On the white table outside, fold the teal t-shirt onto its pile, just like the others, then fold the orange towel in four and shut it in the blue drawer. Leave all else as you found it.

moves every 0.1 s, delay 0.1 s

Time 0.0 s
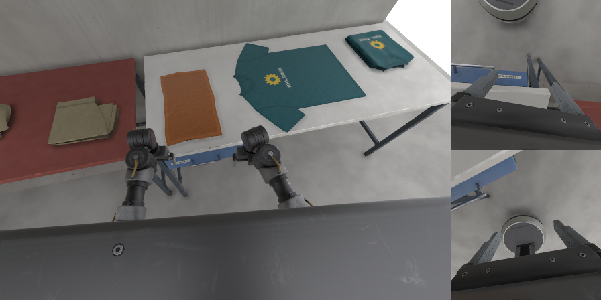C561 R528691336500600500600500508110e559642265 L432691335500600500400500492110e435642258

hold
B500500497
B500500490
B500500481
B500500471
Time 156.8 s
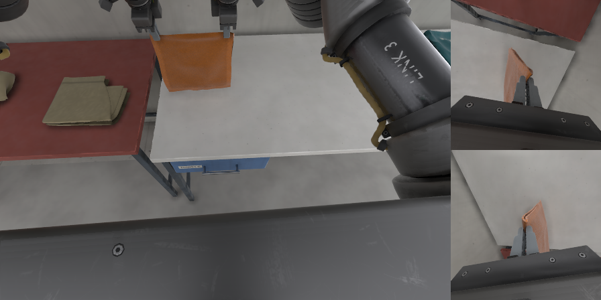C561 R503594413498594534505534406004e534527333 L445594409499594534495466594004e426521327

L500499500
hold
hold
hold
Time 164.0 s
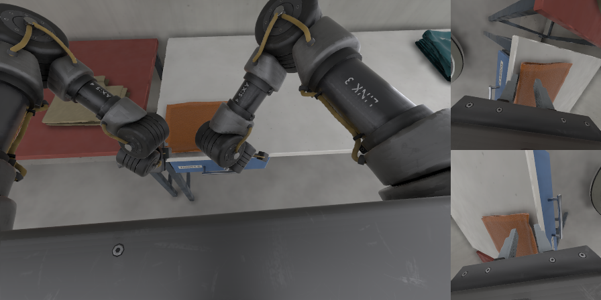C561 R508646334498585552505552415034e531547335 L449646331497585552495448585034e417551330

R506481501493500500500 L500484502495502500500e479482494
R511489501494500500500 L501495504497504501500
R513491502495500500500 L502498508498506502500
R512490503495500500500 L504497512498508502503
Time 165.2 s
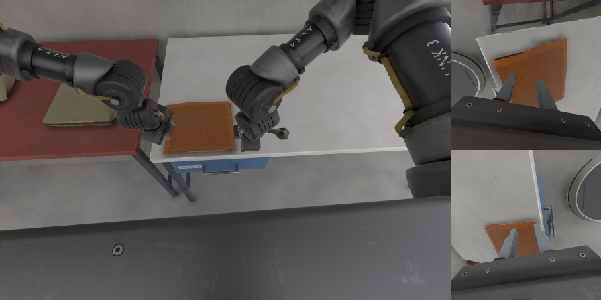C561 R519635335498594534505535406034e559533340 L453640347503592538537463585042e398543323

L507497522498516505500e506493502
L508497521498516505503e508494503
L508498521497515505500
L508498521497515505500
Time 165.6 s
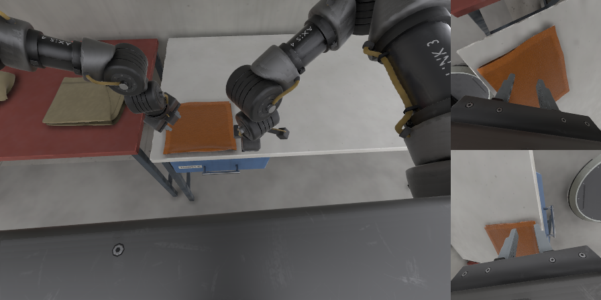C561 R519635335498594535505535406034e559533340 L456639355505594534555469577045e400541324

L508499521497516505500
L508499521497516504503
L509498521497515505500
L509499522497515505500
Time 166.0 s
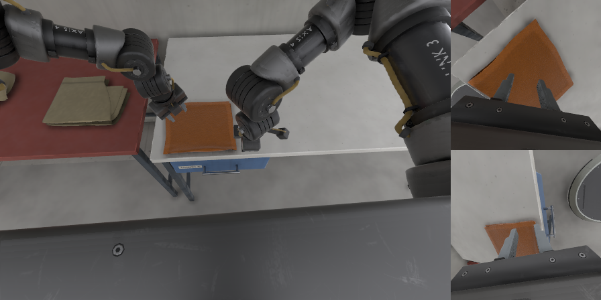C561 R519635335498594535505535406034e559533340 L459638365506596528575478562048e406540326

L509499521497515505500
L509500522497516505504
L509500521498516505500
L509500521498515505500
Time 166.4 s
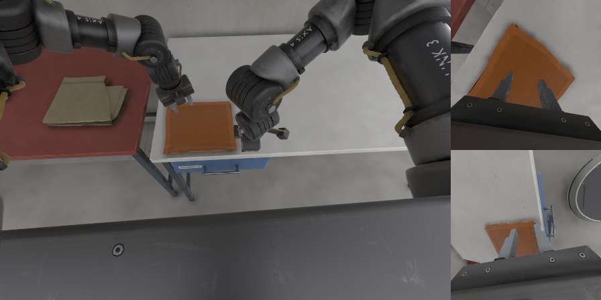C561 R519635335498594535505535406034e559533340 L463638373504597523587485547052e415539329

L510500522497515505500
L510501522497515505503
L510501520498514504500
L508501518498513504500e527509503
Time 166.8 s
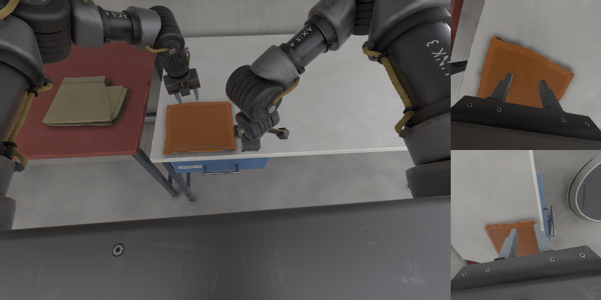C561 R519635335498594535505535406034e559533340 L467639383502598517597494524055e427540331

L507501515498511503500
L506502512498509503500
L505501510499507502500
L504500507500505502500
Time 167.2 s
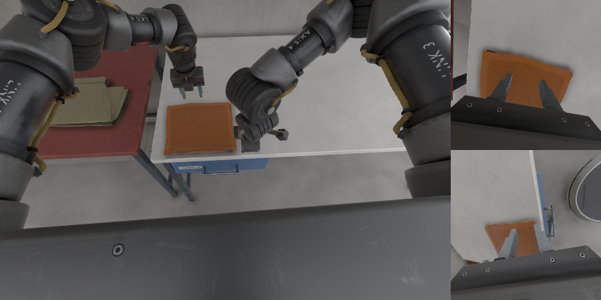C561 R519636335498594535505535406034e559535340 L470640389500599514599499510055e438544332

L502500503500503501500
L500500501
hold
hold
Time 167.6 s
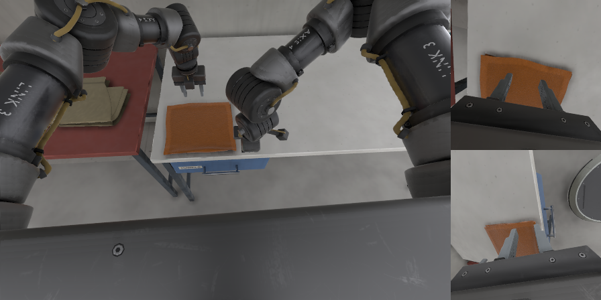C561 R519636335498594535505535406034e558534340 L471640390499599514600500505055e442545332

hold
R500500499
R496502496499501502500
R490505491497503505500
R483507486495505509500e508517503
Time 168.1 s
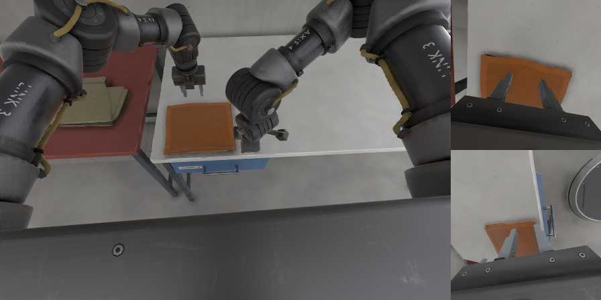C561 R518637335497594534504534406034e558535341 L471640390499599514600500505055e442545332

R476508480493507513500e510524503
R470509475491510516500e512532503
R465508471488513519500e515536503
R460504469486515522500e519541501
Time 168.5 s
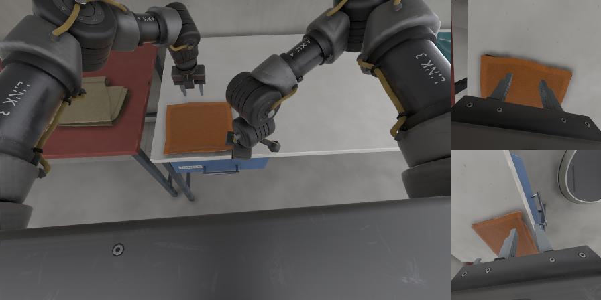C561 R511639328487595527492527404034e562543342 L471640391499599514600500506055e442545332

R458500469484519524500e521549497
R458495471482522525500e523553494
R460490477481526526500e525555490
R464486483479528526500e529558485
